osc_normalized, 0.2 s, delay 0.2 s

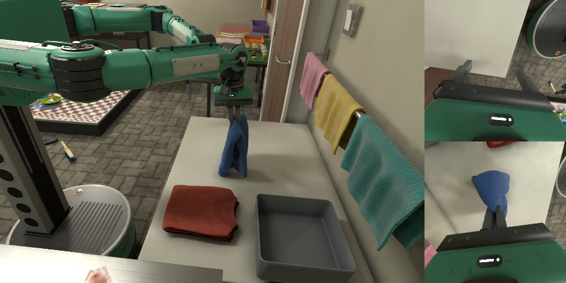R 785 -77 180, 12 0 -99, -99 0 -12, 7. L 652 168 151, 0 0 -100, -100 0 0, 105. Base. Camera 777 -779 571, -7 83 -55, 99 10 3

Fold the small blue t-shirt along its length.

[-0.045, 0.002, -0.060, 0.001, -0.056, 0.000, 0.88, 0.000, 0.000, 0.000, 0.000, 0.000, 0.000, -0.90, 0.000, 0.000, 0.000]
